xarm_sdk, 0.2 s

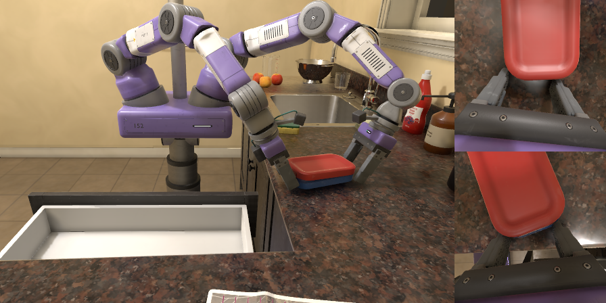R 438 316 930, -4 48 -87, 100 10 1, 72. L 409 497 929, 4 -42 -91, -99 -10 1, 71. Camera 1123 138 1304, -91 3 -41, 3 100 2
right.set_servo_cartesian([438.4, 315.9, 929.8, 179.3, -29.0, 96.0])
right.set_gripper_position(649)
left.set_servo_cartesian([408.6, 497.0, 929.3, 179.7, -24.7, -84.1])
left.set_gripper_position(641)

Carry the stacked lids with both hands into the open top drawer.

right.set_servo_cartesian([431.4, 330.6, 931.3, 179.8, -29.8, 96.3])
right.set_gripper_position(633)
left.set_servo_cartesian([414.4, 481.2, 929.5, 179.8, -26.0, -83.6])
left.set_gripper_position(633)
